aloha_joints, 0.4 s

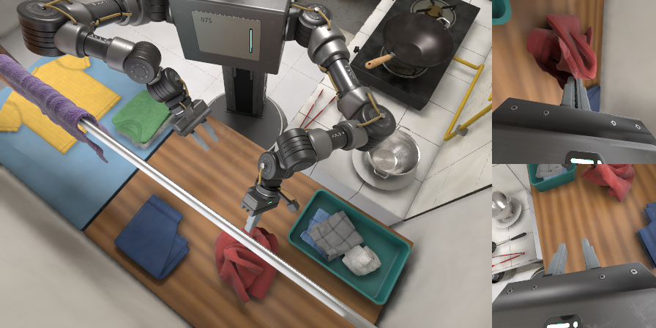R joints 118 21 -104 124 -41 -10 -46, 478 25 951, 33 59 -74, 88 -47 1, 30. L joints 89 35 -75 97 -71 -30 14, 693 196 906, 67 -18 -72, 53 -56 64, 2. Torso joints 577. Base. Camera 841 224 1751, -37 -9 -93, -22 98 -1
[1.545, 0.614, -1.304, 1.689, -1.236, -0.521, 0.237, 0.02, 2.063, 0.368, -1.824, 2.170, -0.720, -0.179, -0.810, 0.27, 0.577, 0.000, 0.000, 0.000]

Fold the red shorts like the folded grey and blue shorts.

[1.784, 0.637, -1.478, 1.724, -1.267, -0.296, 0.120, 0.00, 2.059, 0.401, -1.826, 2.223, -0.687, -0.246, -0.805, 0.27, 0.578, 0.000, 0.000, 0.000]
